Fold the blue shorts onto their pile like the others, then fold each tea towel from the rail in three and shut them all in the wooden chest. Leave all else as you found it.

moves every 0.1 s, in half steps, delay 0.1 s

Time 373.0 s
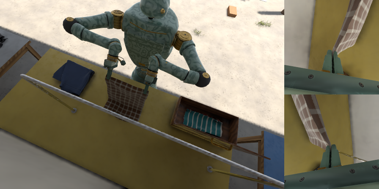C566 R455696363476575438473434430002e403644424 L519696339476575438527567570002e599658346

R518548545523500492500 L516550545523500492500
R518548545523500492500 L516548545523500492500
R518550545521500493500 L518548545520500491500
R515550544521500493500 L517550543520500491500
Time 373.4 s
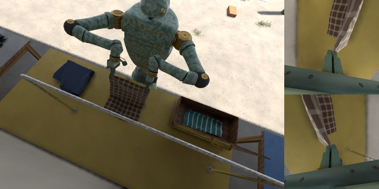C566 R459706372481585450470447421002e403647423 L522706348481584450530554579002e599660346

R515550544522500490500 L517550543523500492500
R517550543522500490500 L517550543523500492500
R516550541523500492500 L517550543523500492500
R517550543523500492500 L517550543522500490500
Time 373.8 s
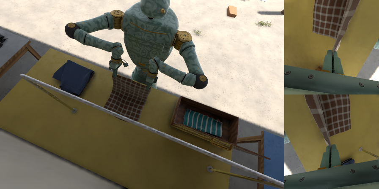C566 R463717381486592464467461414002e403651422 L526717357486592464533539586002e599664346

R517548543522500490500 L516548541522500490500
R517546543520500491500 L515546544521500493500
R516546541521500493500 L517546543521500493500
R517544543523500492500 L517544543523500492500
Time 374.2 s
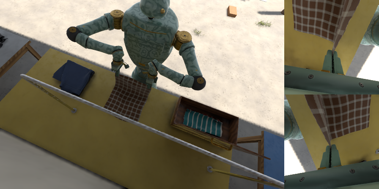C566 R466727390492597478465477409002e403657421 L529727366491597479535523591002e599670347

R517542543522500490500 L517544543522500490500
R516540541520500491500 L517540543522500490500
R516538541521500493500 L517538543521500493500
R515534539521500493500 L515534539519500494500
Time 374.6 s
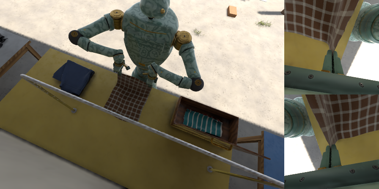C566 R469736399498600494464493407002e403663420 L532736374498600494536506593002e599675348

R513528534518500492500 L515530533516500493500
R509520525513500494500 L510522526513500494500
R506514519509500496500 L506514519509500496500
R505506511 L504506509
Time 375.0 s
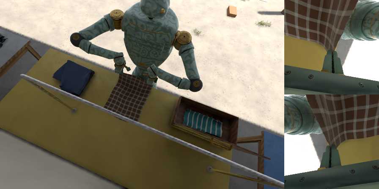C566 R471741404502600505464505407002e403668421 L535741380502600504536495593002e599680349

hold
hold
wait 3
R498498495 L498498495
R494498485 L494496487
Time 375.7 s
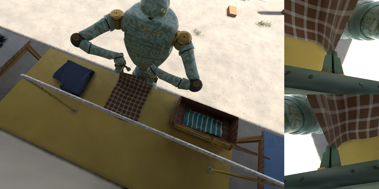C566 R472742406503600507464507407002e403669421 L535742381503600506536493593002e599681349

R491496475 L491496475
R488494468 L488494468
R487494460 L485494461
R482494455 L482496455
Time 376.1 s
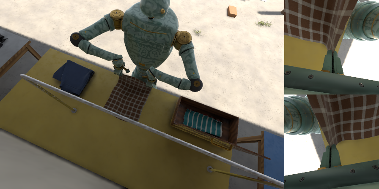C566 R470741400503600507464507407002e403668421 L533741376503600506536493593002e599679349

R482496453 L482496453
R482498453 L482498453
R483500453 L482500453
R484504455500500500500 L483504453503500501500
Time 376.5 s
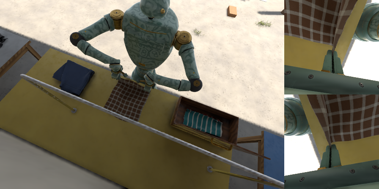C566 R466741390503600507464508407002e404667420 L529741366503600507536493593002e598678348

R484510455502500499500 L484510455
R484516455502500499500 L484518455502500499500
R483522457502500499500 L483522457502500499500
R484524459502500499500 L484524459502500499500e482522504
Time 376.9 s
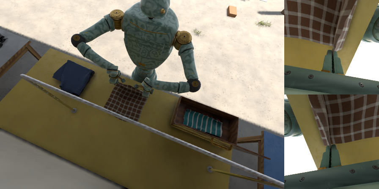C566 R462743381503600509464509407002e405668418 L525744356503600509536491593002e596679348

R486526463502500499500 L486526464502500499500
R487528466502500499500 L488528468502500499500
R489532470504500498500 L489532470504500498500
R489534470504500498500 L490534472504500498500
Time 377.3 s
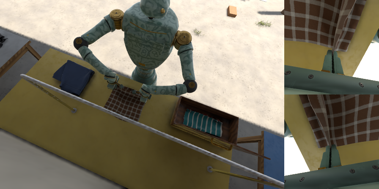C566 R459750373504599511465512407002e408672415 L522749349504599511536488593002e592683348

R490538472504500498500 L490538474504500498500
R491540475504500498500 L491540475504500498500
R494540481504500498500 L494540481504500498500
R495536485504500498500 L494536485
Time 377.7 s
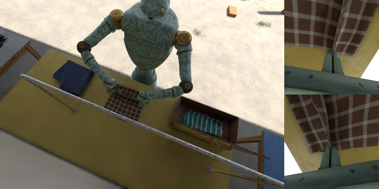C566 R457758367505599515465516408002e412677412 L520758343506599515536484592002e587688349

R498528490 L495530489502500499500
R498520495 L497520493
R498510496500500500500 L499510498
hold
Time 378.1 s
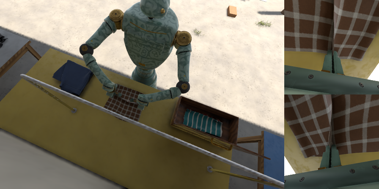C566 R456764365506598516465517408002e415682411 L519763341506598516536483592002e584691351

hold
R501500502
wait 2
R496498502 L496500502
R493498503 L492498501
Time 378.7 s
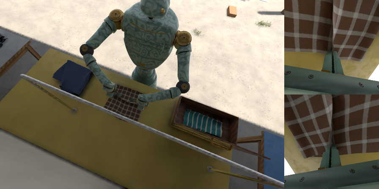C566 R456764365506598516465517408002e415682411 L519764341506599516536483592002e584692351

R488498503 L487498501
R487500499500500500524 L487498499500500500524
R487498490498500501500 L488498492498500501500
R490498483496500502538 L491498484496500502538
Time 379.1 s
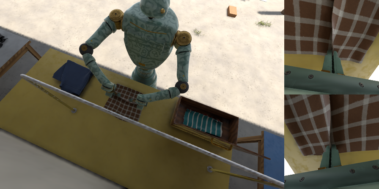C566 R454764365506598516465517408003e415682412 L517764341506599516536483592003e581692351

R494494481495500502500 L494496481495500502500
R495492483492500501504 L494494481493500503504
R494488485492500501500 L494488485493500503500
R495484489493500503503 L495484489493500503503
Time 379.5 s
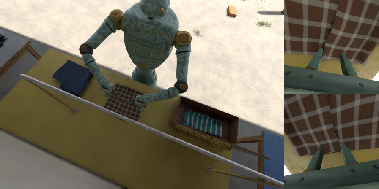C566 R452763362505599513465514407045e415681411 L515763337505599513536487592045e580691350

R496480491493502503500 L496480491495498502500
R498480495495500502500 L497480493495498502500
R499484498496500502500 L498482496495500502500
R499488498 L500486500
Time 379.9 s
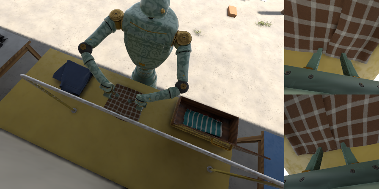C566 R452759359503600508464508407048e413679412 L514759335503600508535491593048e581689350

R500492500498500501500
hold
hold
hold
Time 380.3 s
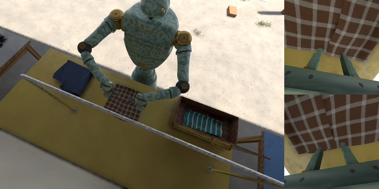C566 R451758359503600506464507407048e413678412 L514758335502600507536493593048e582689349

R496500491 L498498490
R491500480 L493498479
R485500467498500501500 L489500465498500501500
R481498458 L485500456
